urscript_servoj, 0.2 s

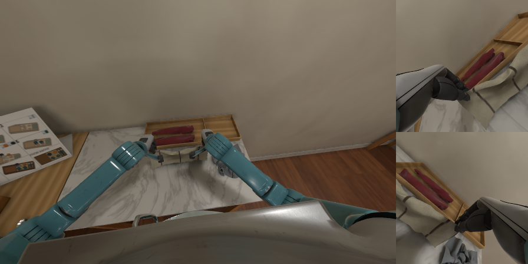R joints 13 13 -41 111 -11 -81 43, 428 -88 998, 9 0 -100, 100 -1 9, 0, tips 15 43 125, 22 52 126, 2 47 125. L joints 18 31 -44 116 2 -76 51, 431 159 998, 9 0 -100, -100 1 -9, 0, tips 16 -41 126, 22 -54 126, 6 -54 127. Torso joints 493. Base. Camera 96 -9 1542, 60 -8 -79, -13 -99 0
servoj([0.2355, 0.2219, -0.7073, 1.9455, -0.1930, -1.4139, 0.7589]) # right
rq_move(255) # right
set_thumb([0.015, 0.043, 0.125]) # right
set_index([0.022, 0.052, 0.126]) # right
set_middle([0.002, 0.047, 0.125]) # right
servoj([0.3090, 0.5497, -0.7708, 2.0240, 0.0317, -1.3216, 0.8958]) # left
rq_move(255) # left
set_thumb([0.016, -0.041, 0.126]) # left
set_index([0.022, -0.054, 0.126]) # left
set_middle([0.006, -0.054, 0.127]) # left
set_torso([0.493])
set_base([0.000, 0.000, 0.0000])

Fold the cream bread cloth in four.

servoj([0.2242, 0.2228, -0.7158, 1.9183, -0.2191, -1.3686, 0.7753]) # right
set_thumb([0.020, 0.082, 0.106]) # right
set_index([0.018, 0.024, 0.112]) # right
set_middle([0.005, 0.037, 0.119]) # right
servoj([0.2941, 0.5538, -0.7746, 2.0020, 0.0099, -1.2708, 0.9009]) # left
set_thumb([0.020, -0.083, 0.105]) # left
set_index([0.019, -0.028, 0.113]) # left
set_middle([0.005, -0.038, 0.118]) # left
